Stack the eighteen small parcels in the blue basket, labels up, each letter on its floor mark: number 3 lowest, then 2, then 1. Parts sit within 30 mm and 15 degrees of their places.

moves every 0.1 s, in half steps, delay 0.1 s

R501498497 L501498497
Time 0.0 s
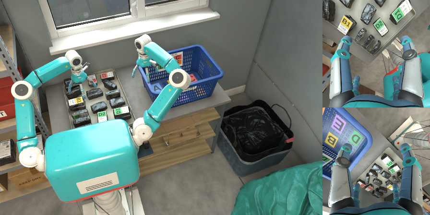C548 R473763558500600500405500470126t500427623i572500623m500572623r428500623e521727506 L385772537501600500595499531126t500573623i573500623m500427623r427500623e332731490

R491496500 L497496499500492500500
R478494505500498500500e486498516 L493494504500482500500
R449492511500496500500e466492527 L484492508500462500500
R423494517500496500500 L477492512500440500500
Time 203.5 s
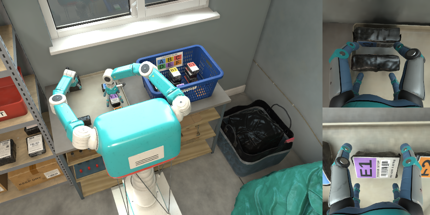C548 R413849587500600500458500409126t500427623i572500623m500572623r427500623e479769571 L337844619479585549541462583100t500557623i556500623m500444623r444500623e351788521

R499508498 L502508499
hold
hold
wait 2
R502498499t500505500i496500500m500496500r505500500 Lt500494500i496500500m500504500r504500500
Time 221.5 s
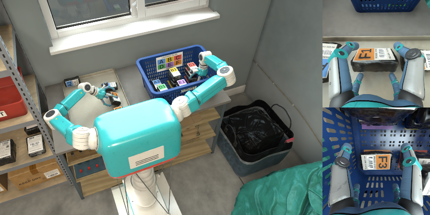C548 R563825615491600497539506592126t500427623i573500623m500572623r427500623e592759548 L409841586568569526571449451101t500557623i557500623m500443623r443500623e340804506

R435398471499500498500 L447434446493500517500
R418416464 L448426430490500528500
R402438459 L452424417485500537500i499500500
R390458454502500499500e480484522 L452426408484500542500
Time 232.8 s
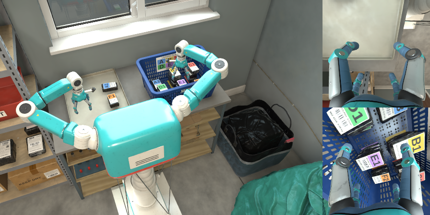C548 R523805608500600500576500564126t500428623i573500624m500573623r427500623e579753562 L378808536500600500592500460100t500557623i557500623m500443623r443500623e327764486

R377450476501536502500
R378454478500536500500
R375462477500538500500
R371470477501538502500e402472537
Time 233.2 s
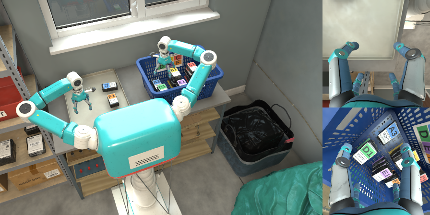C548 R495796603501600500591499541126t500428623i573500624m500573623r427500623e561748572 L378808536500600500592500460100t500557623i557500623m500443623r443500623e327764486

R371482477501538502500e397474531
R371490477501538502500e390480526
R368496476501538502500e386484519
R368500476501538502500e381488510
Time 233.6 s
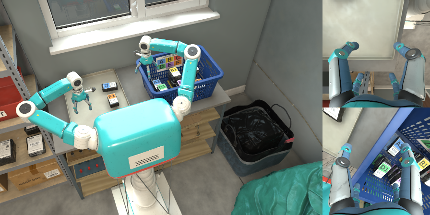C548 R467793598500600501599500514126t500428623i573500624m500573623r427500623e536743578 L378808536500600500592500460100t500557623i557500623m500443623r443500623e327763486

R373510476501538502500
R380524477500536500500
R390548479500532500500
R399570480501530502500
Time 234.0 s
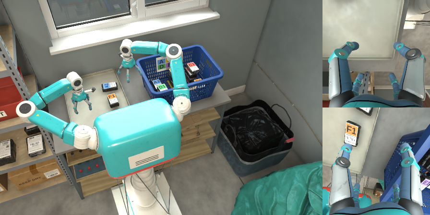C548 R440800594501600500599499487126t500428623i573500624m500573623r427500623e511745578 L378808536500600500592500460100t500557623i557500623m500443623r443500623e327764486

R408586483501528502500
R413594484501526502500
R420592485501522502500
R427580486501520502500
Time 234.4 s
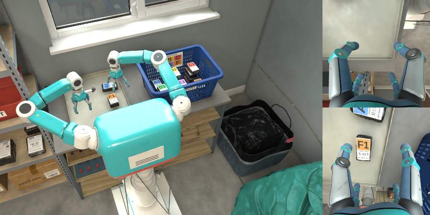C548 R420820590500600500595500468126t500428623i573500624m500573623r427500623e491757575 L378808536500600500592500460100t500557623i557500623m500443623r443500623e327764486

R447558489501516502500
R467536493501510502500
R487516496
hold
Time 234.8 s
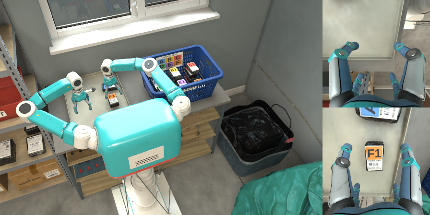C548 R412830589500600500592500460126t500428623i573500624m500573623r427500623e482764572 L378808536500600500592500460100t500557623i557500623m500443623r443500623e327764486

hold
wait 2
R500496500
hold
hold
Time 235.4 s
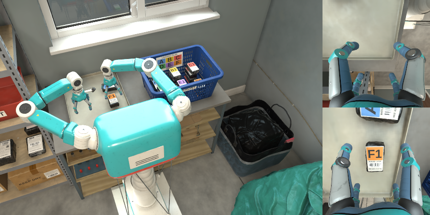C548 R412829589499600500592501460126t500428623i573500624m500573623r427500623e482764572 L378808536500600500592500460100t500557623i557500623m500443623r443500623e327764486

hold
R500512496
R500530491
R500552487
R500566487501502497500
